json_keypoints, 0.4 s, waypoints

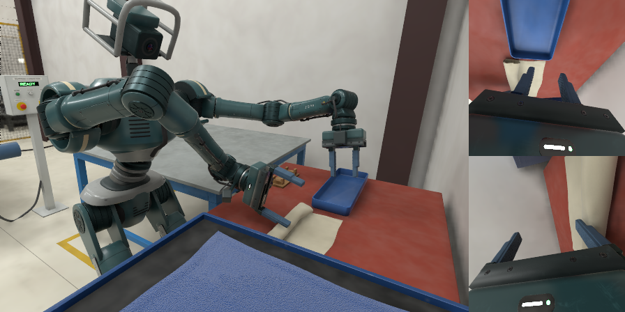R 564 40 952, 97 3 -22, -22 0 -98, 108. L 620 254 980, 22 -30 -93, 98 4 21, 48. Base. Camera 806 -518 1248, -57 77 -29, 80 60 2
{"right": {"points": [446.6, 36.3, 978.3, 577.8, 39.3, 1014.0, 549.3, 39.8, 889.3]}, "left": {"points": [594.5, 290.5, 1091.2, 653.9, 255.6, 987.1, 587.0, 252.9, 972.5]}, "base": [0.0, 0.0, 0.000]}

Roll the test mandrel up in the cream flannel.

{"right": {"points": [506.1, 37.4, 970.9, 638.0, 40.8, 1005.5, 607.4, 41.2, 879.7]}, "left": {"points": [595.5, 290.7, 1090.6, 654.7, 255.8, 986.4, 587.8, 253.1, 971.8]}, "base": [-0.1, -0.1, 0.000]}
